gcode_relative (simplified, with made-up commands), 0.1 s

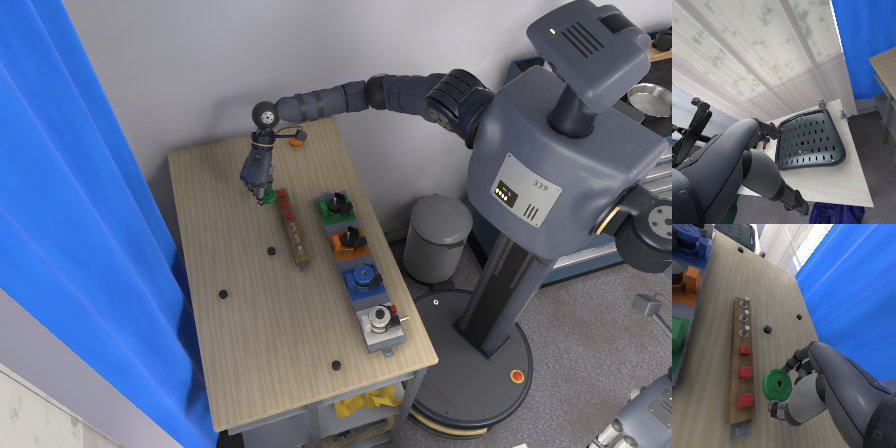R 366 -569 65, 0 0 -100, 84 54 0, 28, tips 15 17 124, 15 75 125, 7 44 65, -9 41 58, -21 41 52. L 380 360 400, 0 0 -100, -100 0 0, 96, tips 15 12 123, 21 -106 124, 4 -106 125, -13 -107 122, -28 -104 102. Base. Camera 809 235 1199, -38 -43 -82, -75 66 0

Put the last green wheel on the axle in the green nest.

T1 G91 G1 X-14.4 Y16.5 Z5.5 A0.0 B0.1 C3.8 S13.2
T1 M100 (middle) 0.0 1.0 -0.8
T1 M100 (ring) -0.9 1.1 -1.1
